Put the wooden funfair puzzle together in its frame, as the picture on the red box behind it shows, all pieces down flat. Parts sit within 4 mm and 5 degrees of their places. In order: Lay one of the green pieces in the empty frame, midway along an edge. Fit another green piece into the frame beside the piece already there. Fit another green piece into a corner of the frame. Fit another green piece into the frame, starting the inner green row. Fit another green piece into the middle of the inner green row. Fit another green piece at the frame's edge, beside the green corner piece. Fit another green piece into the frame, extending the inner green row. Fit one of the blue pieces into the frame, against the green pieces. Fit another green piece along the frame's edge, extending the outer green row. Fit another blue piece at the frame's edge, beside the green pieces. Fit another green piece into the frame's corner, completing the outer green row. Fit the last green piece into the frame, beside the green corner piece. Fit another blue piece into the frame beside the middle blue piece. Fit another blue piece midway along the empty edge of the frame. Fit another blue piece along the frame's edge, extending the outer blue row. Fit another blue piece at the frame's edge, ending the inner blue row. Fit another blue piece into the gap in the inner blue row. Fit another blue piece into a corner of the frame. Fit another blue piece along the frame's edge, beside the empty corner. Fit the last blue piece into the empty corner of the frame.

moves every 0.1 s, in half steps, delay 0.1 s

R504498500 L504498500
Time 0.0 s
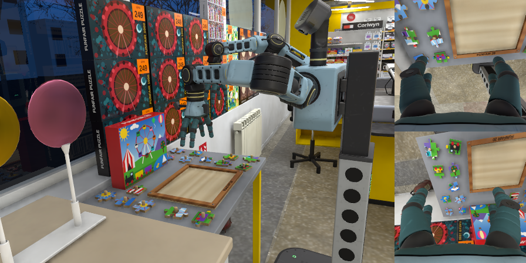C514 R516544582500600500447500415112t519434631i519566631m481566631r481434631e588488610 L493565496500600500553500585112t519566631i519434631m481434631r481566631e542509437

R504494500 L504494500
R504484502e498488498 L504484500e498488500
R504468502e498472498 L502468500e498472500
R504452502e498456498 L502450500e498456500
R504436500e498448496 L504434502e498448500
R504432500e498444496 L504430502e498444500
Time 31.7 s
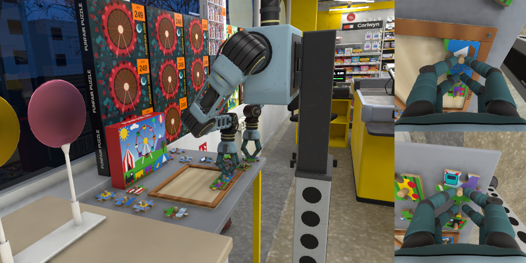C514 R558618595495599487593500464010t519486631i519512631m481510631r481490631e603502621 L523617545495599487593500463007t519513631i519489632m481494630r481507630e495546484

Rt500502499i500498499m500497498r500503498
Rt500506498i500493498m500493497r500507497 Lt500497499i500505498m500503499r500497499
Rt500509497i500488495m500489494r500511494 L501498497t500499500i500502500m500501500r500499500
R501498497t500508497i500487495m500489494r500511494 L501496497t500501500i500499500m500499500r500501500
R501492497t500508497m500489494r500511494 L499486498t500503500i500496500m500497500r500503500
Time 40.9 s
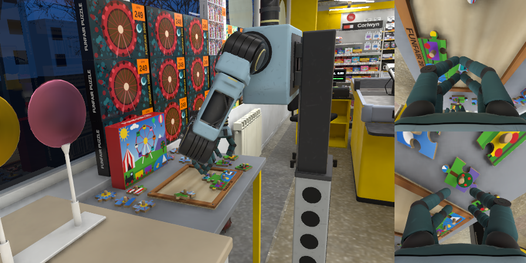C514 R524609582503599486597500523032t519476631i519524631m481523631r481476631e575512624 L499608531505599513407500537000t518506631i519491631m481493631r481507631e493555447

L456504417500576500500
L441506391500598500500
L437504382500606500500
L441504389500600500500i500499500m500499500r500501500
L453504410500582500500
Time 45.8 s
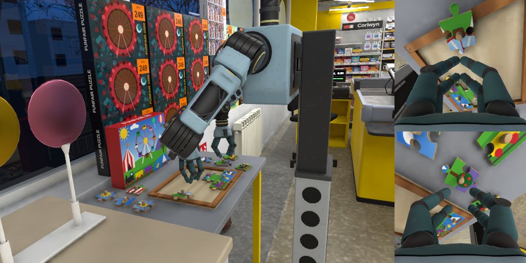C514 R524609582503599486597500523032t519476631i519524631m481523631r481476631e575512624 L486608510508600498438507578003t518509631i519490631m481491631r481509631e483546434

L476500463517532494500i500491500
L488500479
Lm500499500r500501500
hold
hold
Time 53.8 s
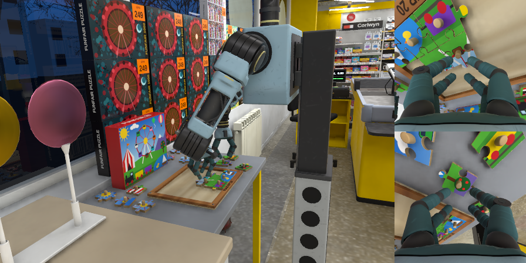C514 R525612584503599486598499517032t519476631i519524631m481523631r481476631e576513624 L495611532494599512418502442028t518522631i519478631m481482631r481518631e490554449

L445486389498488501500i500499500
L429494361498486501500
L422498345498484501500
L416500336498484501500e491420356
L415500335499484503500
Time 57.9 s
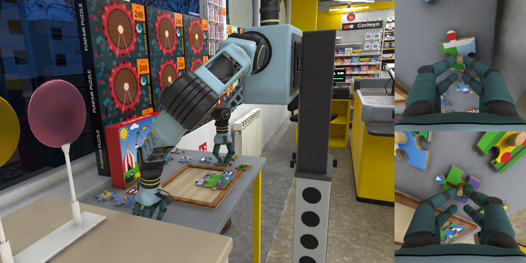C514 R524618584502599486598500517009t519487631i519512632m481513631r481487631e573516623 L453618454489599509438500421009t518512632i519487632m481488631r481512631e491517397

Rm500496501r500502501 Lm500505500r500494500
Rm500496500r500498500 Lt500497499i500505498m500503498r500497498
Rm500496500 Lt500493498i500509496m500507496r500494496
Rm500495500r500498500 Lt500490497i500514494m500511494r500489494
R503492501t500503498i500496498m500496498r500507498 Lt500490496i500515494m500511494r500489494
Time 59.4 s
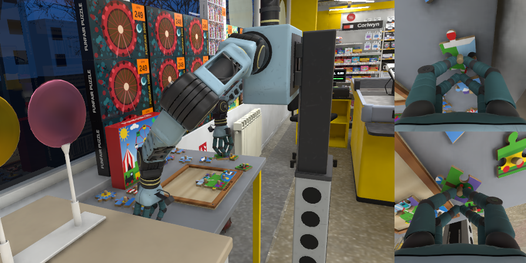C514 R524607579509599490572500570007t519488630i519511630m481505629r481493630e570512624 L453618454489599509438500421006t518511631i519488631m481494630r481505630e491517397

R492498469499364498500
R488500470499364498500
R484500470500364500500e430498478
R481500469500364500500e429492476
R476498469500364500500e428486474
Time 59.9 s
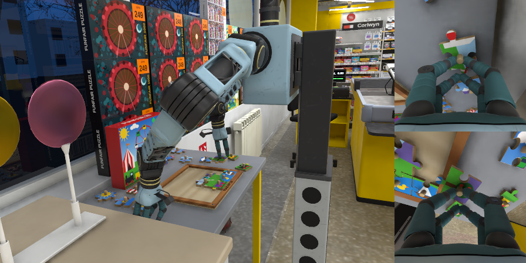C514 R522607573514599502489500599007t519488630i519511630m481505629r481493630e557513621 L453618453489599509438500421006t518511631i519488631m481494630r481505630e491517397

R476498467500364500500
R473498466500364500500
R471500463500368500500
R471500463500374500500
R473500466500390500500
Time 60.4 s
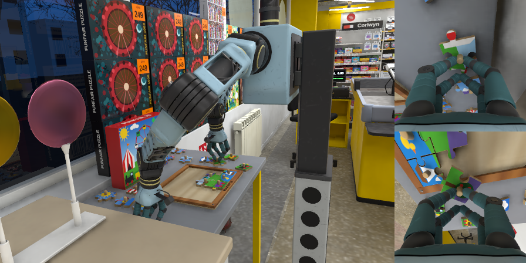C514 R516607567507599512414500551007t519488630i519511630m481505629r481493630e544510615 L453618453489599509438500421006t518511631i519488631m481494630r481505630e491517397

R480502472500410500500
R486502480498438501500
R492504488498464501500e489502492
R497506495498482501500e502510499
Re510518502
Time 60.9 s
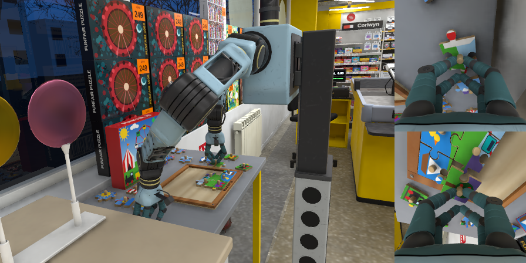C514 R512608561499599514400500496007t519488630i519511630m481505629r481493630e537509611 L453619453489599509438500421006t518511631i519488631m481494630r481505630e491517397

R503504501500498500500
R503502501
hold
hold
hold
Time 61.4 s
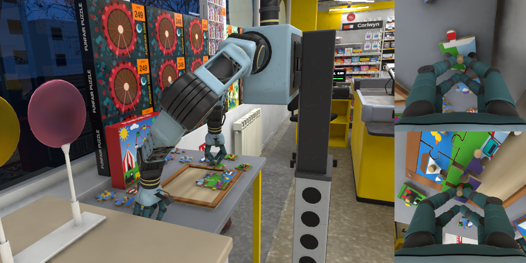C514 R512609561499599514400500493007t519488630i519511630m481505629r481493630e538511611 L453618453489599509438500421006t518511631i519488631m481494630r481505630e491517397

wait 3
R502512499 Lt500491496i500513495
R501526497500502500500
R501532497
R500530500
R502524499
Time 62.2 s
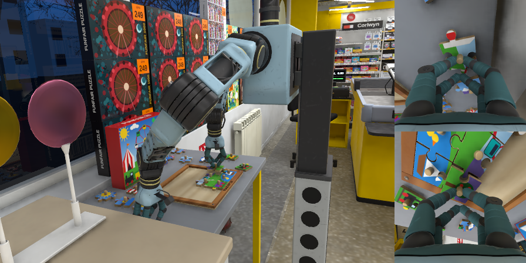C514 R511612561499599514400500494007t519488630i519511630m481505629r481493630e537513610 L453618453489599509438500421006t518510631i519488631m481494630r481505630e491517397

R503520501
R503518501
R503516501
R503512501
hold
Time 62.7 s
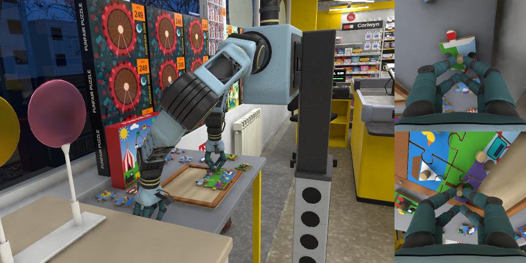C514 R511616561499599514400500494007t519488630i519511630m481505629r481493630e537515609 L453618453489599509438500421006t518510631i519488631m481494630r481505630e491517397

hold
hold
hold
Rt500503499i500494498m500496498r500505498 L503492501
R501496502t500499500i500501500m500501500r500501500 L503484501
R503488501t500498500i500502500m500502500r500498500 L505468506500504500500
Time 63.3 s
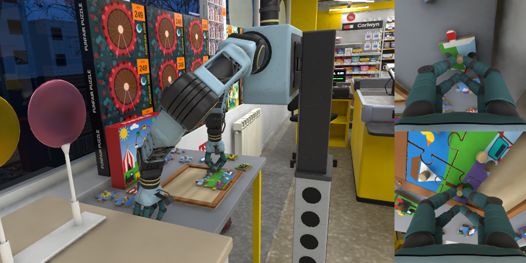C514 R511617561499599514400500494007t519487630i519511630m481505630r481493630e537516609 L453618453489599509438500421006t518510631i519488631m481494630r481505630e491517397

R503476501500502500500t500496500i500504500m500504500r500496500 L510456517500510500500
R505464506500504500500t500490500i500511500m500514500r500487500 L528448544500528500500
R510458515500508500500t500490500i500511500m500515501r500486501 L545448576500548500500
R524464542500518500500t500493500m500514501r500488501 L569458613500572500500e483534526
R540474570500530500500e576484553 L584470639500590500500e477562544
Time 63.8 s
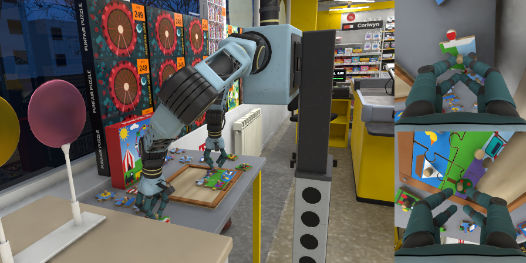C514 R512612561499599514400500496025t519478631i519519631m481516630r481484630e538513611 L456611459490599510430500429006t518510630i519488631m481494630r481505630e491514396

R558486603500546500500r500496500e615490565 L596484656500602500500
R572494628500556500500e643488567 L601490662500608500500
R579498644500564500500e664490557 L604494663500610500500
R585500650500566500500e666480543 L605496661500610500500
R584500648502566499500e654476526 L602496653503608501500
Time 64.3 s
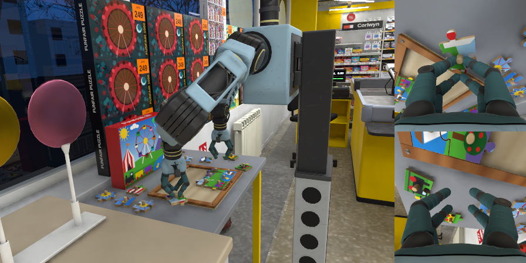C514 R522609580503599513403500524032t519476631i519524631m481523631r481476631e559510622 L474607487498599514401500487006t518510630i519488631m481494630r481505630e486530408

R581500643502564499500e630466513 L597498644503602501500
R569502622502556499500e604472504 L584500622503588501500
R554504596502546499500 L569502598500572500500
R539510563502530499500 L546502564500550500500
R524512537502518499500 L529504537502530499500
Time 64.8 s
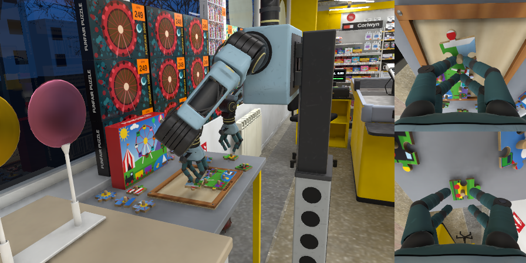C514 R536609607508599510421500561032t519476631i519524631m481524631r481476631e584505625 L491607514507599512413500550006t518510630i519488631m481494630r481505630e481543432

R512514516 L515506517502514499500
R504510505
L502504499
hold
R501500497 L501502497
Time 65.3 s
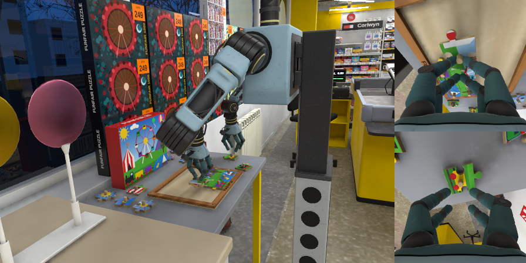C514 R539612612509599510426500567032t519476631i519524631m481524631r481476631e587505625 L495608520509599511421500561006t518510630i519488631m481494630r481505630e481545438

R501500497
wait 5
R500498496 L498500496
hold
hold
hold
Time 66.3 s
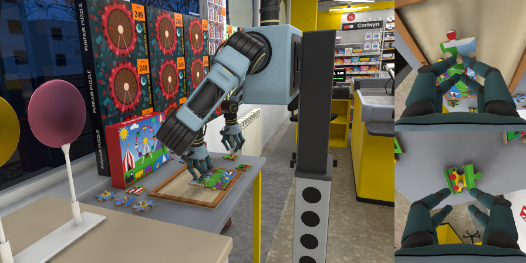C514 R539612611509599510426500567032t519476631i519524631m481524631r481476631e586505625 L495609519509599511421500561006t518510630i519488631m481494630r481505630e481545438

L501498497
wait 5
R499510498t500504500i500496500m500496500r500505500 L503512501497502499500
R496522497 L505526502495504498500
R496530495t500504500m500496500 L505532502
R496530497t500504500i500496500m500496500r500505500 L504530500
R498524496t500504500i500496500m500496500r500504500 L502524499
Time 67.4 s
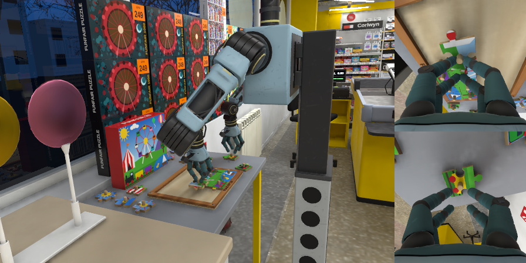C514 R539615611509599510426500567025t519479631i519521631m481520631r481480631e584506625 L495612520510599509421502562006t518510630i519488631m481494630r481505630e481546439

R501516497t500504500i500496500m500496500r500504500 L501520497
Rt500504500i500496500m500496500r500504500 L501518497
Rt500504500i500496500m500496500r500504500 L501516497
Rt500504500i500496500m500496500r500504500
Rt500504500i500496500m500496500r500504500 L502506499
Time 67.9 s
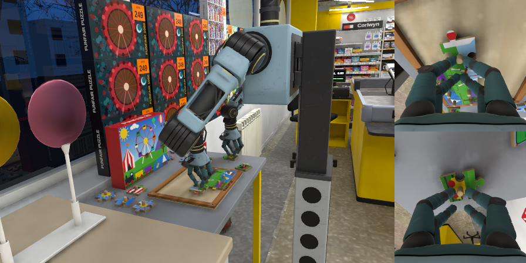C514 R538618611509599510426500567014t519485631i519515631m481515631r481486631e582508625 L495616520510599509422502562006t518510630i519488631m481494630r481505630e482547440

Rt500504500i500496500m500496500r500504500 L502502499
Rt500499500i500501500m500496500r500504500
Rm500496500r500504500
Rm500501500r500504500
Rr500504500
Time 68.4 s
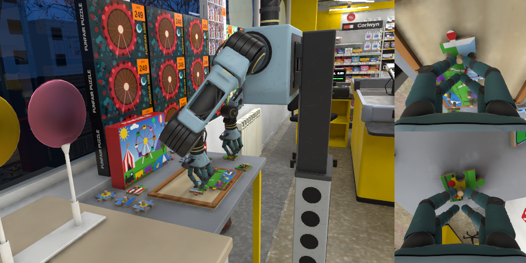C514 R538618611509599510426500567011t519487631i519514631m481509631r481491631e582508625 L495617520510599509422502562006t518510630i519488631m481494630r481505630e483547440

Rt500502499i500497499m500497499r500502499
Rt500505498i500492497m500491497r500506497
Rt500504500i500496500m500496500r500502500
R501496497t500498501i500502501m500497501 Lt500495498i500510496m500507497r500493497
R501490497m500497501 Lt500498499i500503499m500502499r500498499
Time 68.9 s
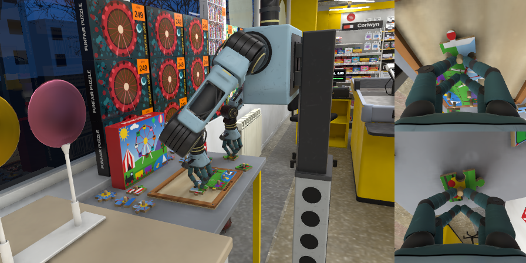C514 R538618611509599510426500567008t519488630i519513630m481507630r481494630e582508625 L496617520510599509422502562006t518510630i519488631m481494630r481505630e483547440

R501482497t500502499i500496498m500497498r500503498 L501496497t500501500i500499500m500499500r500501500
R498468492t500507497i500489496m500491495r500509495 L501486497t500503500i500496500m500497500r500503500
R494456478t500510496i500485494m500487493r500514493 L499474498t500505500i500495500m500494500r500506500
R485448450t500506498i500490497m500489495r500511495 L496464495t500515500i500487499m500485500r500515500
R476450416500498500500t500504499i500494498m500489495r500512495 L489458492t500511501i500491500m500486501r500515501
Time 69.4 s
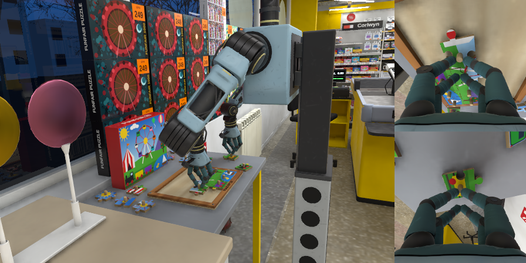C514 R538614610509599510426500567000t519492629i519507628m481507631r481495630e584506625 L496615520510599509422502562013t518513631i519485631m481491630r481508630e482546440

R465462379t500500503i500501503m500497501r500501501 L472464482m500489501
R458474352500496500500t500500502e400524494 L451474472t500501500
R452486333500496500500t500502501i500499502m500497500r500501500e371538484 L428486461500498500500m500497500r500503500
R451492326500496500500t500501499i500499500m500496498r500504498 L412492451
R450498325500496500500t500505498i500494497m500490496r500509496 L404496446501496502500
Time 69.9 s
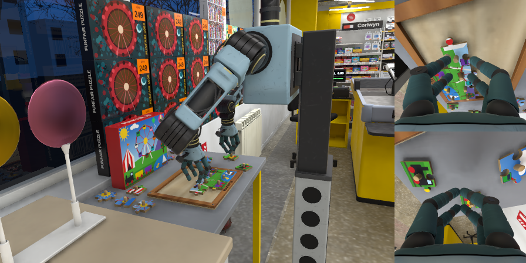C514 R532607588509599511425500566000t519492631i519507631m481507632r481493632e572509625 L489609517510599509422502562032t518524631i519476631m481477631r481523631e480543436

R451498322t500508496i500489494m500486493r500514493 L400498443
R451498322498496501500t500509496i500488494m500484492r500515492 L398498444503496501500
R451498322498496501500t500502499i500497498m500493497r500507497 L398498444
R451498322498496501500m500494497r500506497 L396498443503496501500
R452498324498496501500 L398498444
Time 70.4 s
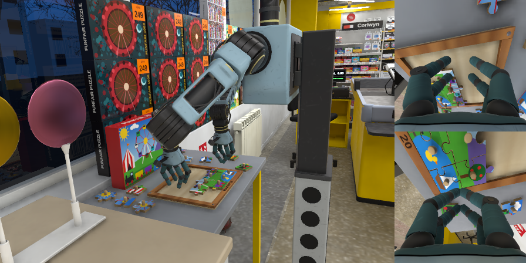C514 R521607555509599512423500564000t519494630i519506630m481506632r481494631e544521612 L470609506509599510420501560031t518524631i519476631m481476631r481524631e477536427

R452498328i500497499m500494497r500506497 L401500445
R456498337498496501500 L407500449501498502500
R463500361m500495497r500505497 L419502456
R469502388 L437504466501498502500
R481504427 L458510478501498502500
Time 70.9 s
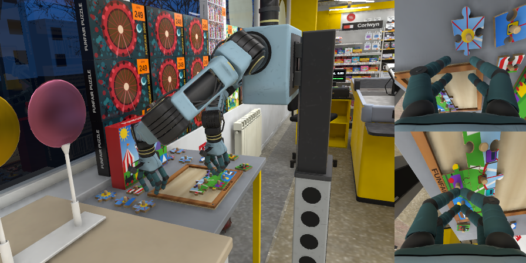C514 R512607522509599512422500562000t519494630i519507630m481506631r481494631e526530586 L450609496509599511419501559031t518524631i519476631m481476631r481524631e476532423

R489506459 L477512489
R496506482r500505498 L491512495
Rm500495498 L497510499
R500504500 L502506499
hold
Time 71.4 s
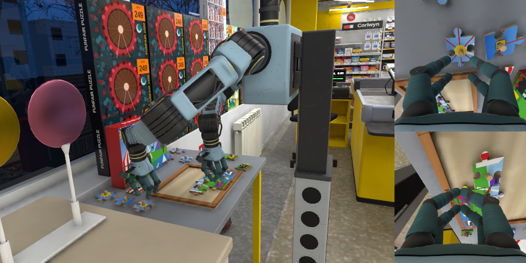C514 R509608512509599511421500562000t519494630i519507631m481506631r481494631e523532577 L445611493509599512419500558031t518524631i519476631m481476631r481524631e476532423

Rm500496498r500504498 L503500501
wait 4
R504500503 L504498503
L504498505
R504500505
R504500503
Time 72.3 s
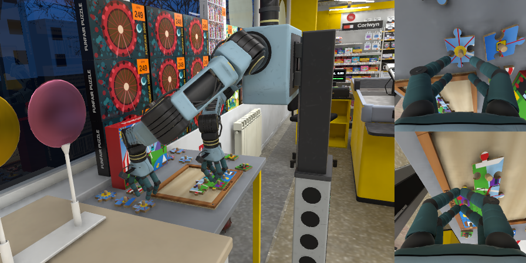C514 R509609512509599511421500562000t519494630i519507631m481506631r481494631e523532577 L445612493508599512419500558031t518524631i519476631m481476631r481524631e476532424

Rm500496498
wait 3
Rr500503498
hold
hold
R504498503t500500499i500498499m500499499r500501499 L503510501t500495500i500506500m500505500r500495500
R504498509t500492500i500506500m500508500r500492500 L503522501
R508498521500504500500t500485501i500515501m500518501r500482501 L503532501t500495500
